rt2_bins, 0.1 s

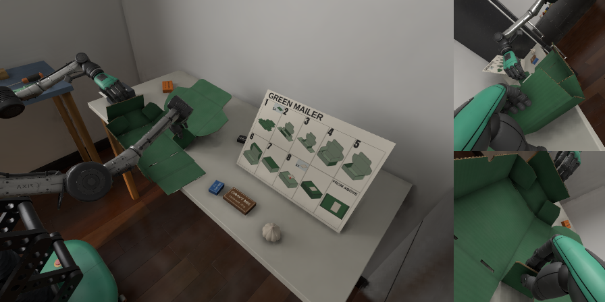R 678 -149 875, 30 -1 -95, 4 100 0, 0, tips 15 40 123, 19 52 124, 5 52 125, -13 51 122, -28 49 109. L 605 188 908, 22 -34 -92, -1 94 -35, 70, tips 15 -4 125, 20 -89 126, 4 -90 125, -13 -90 121, -27 -92 108. Base. Camera 255 -820 1477, 54 52 -66, 70 -71 1

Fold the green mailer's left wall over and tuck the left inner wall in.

0 128 128 128 128 128 128 255 128 128 129 128 127 128 128 128 128 128 128 128 128 128 128 128 128 128 128 128 128 68 128 128 128 128 128 128 128 128 128 128 128 128 128 128 128 128 128 128
